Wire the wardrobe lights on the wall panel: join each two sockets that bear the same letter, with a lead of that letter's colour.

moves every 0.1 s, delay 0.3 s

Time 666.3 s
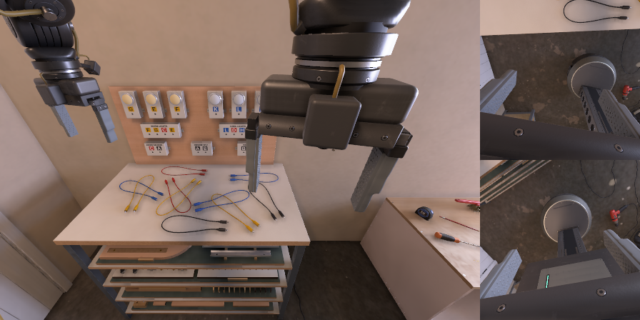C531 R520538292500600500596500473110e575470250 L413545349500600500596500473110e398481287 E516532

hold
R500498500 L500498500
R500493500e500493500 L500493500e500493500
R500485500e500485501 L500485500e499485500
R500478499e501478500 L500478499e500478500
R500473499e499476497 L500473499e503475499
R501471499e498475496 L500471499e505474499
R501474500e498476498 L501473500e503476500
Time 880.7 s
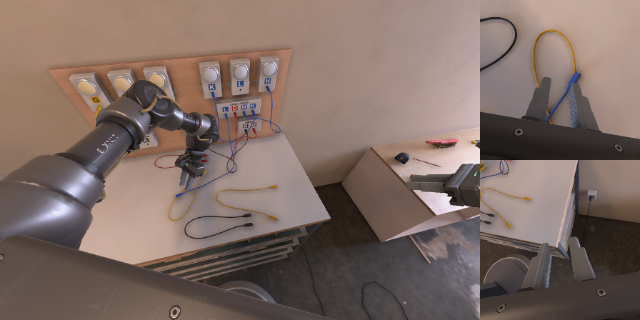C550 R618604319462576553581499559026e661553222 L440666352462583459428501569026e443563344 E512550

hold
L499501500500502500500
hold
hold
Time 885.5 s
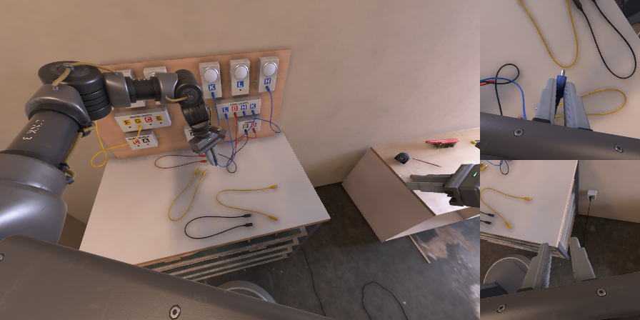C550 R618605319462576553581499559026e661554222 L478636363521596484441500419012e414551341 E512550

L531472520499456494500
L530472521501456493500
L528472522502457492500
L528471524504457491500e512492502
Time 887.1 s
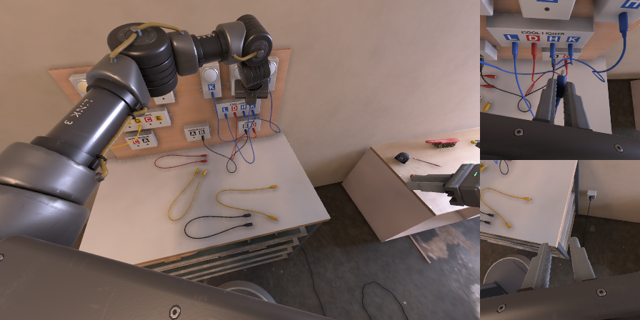C550 R618605319462576553581500559026e660553222 L510599410499582557600500503012e456535342 E512550

L496501512
hold
hold
hold
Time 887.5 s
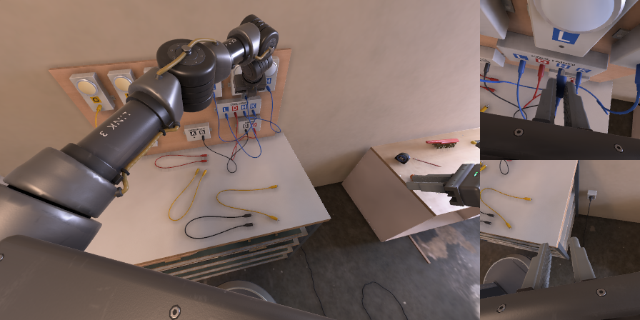C550 R618605319462576553581499559026e661553222 L506601422488582556598500522012e476540336 E512550

hold
L500500500
hold
hold
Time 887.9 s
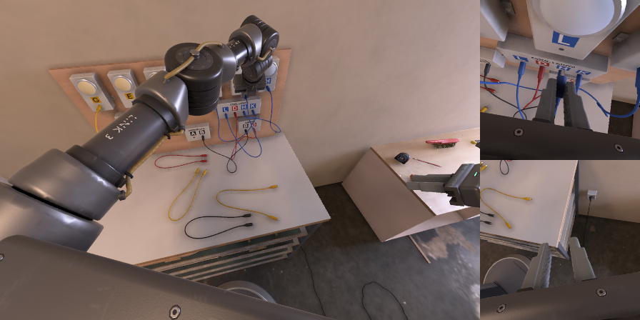C550 R618604319462576553581499559026e661553222 L506601422487582556598500522012e480541335 E512550

hold
Le493504503
hold
hold
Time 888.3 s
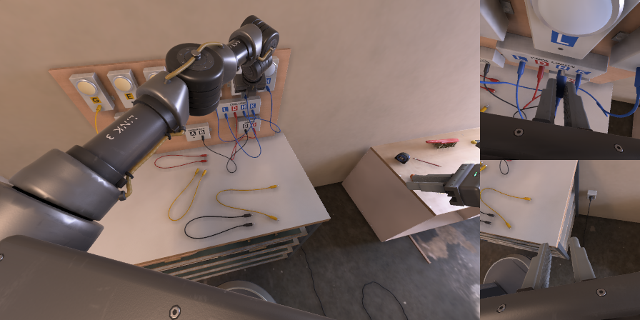C550 R618605319462576553581500559026e660553222 L506601423487582556598500522012e479542335 E512550

Le490506504
hold
Le484511506
hold
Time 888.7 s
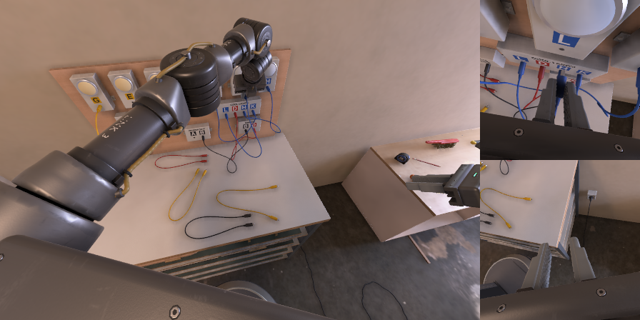C550 R618605319462576553581499559026e661553222 L506601422487582556598500522012e478543336 E512550

Le484515506
L500500501501500499500e485516506
Le485519505
Le489519505
